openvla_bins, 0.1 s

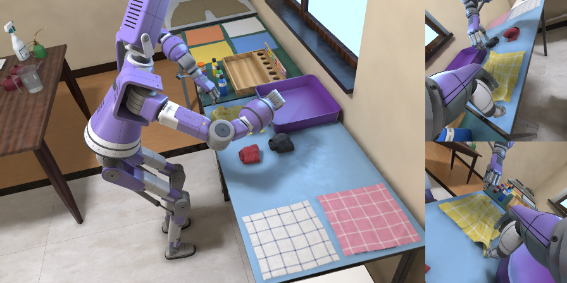R 207 -101 1639, 9 65 75, -41 -66 63, 51, tips 15 14 124, 21 79 125, 4 80 125, -12 80 122. L -23 -205 1810, 13 74 66, -83 -29 48, 51, tips 15 -14 124, 21 -80 125, 4 -80 125, -13 -80 122. Base. Camera 1876, -13 -74 -66

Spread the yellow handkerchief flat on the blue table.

128 128 128 128 128 128 139 128 128 128 128 128 128 128 128 128 128 128 128 128 128 128 128 128 128 138 128 128 128 128 128 128 128 128 128 128 128 128 128 128 128
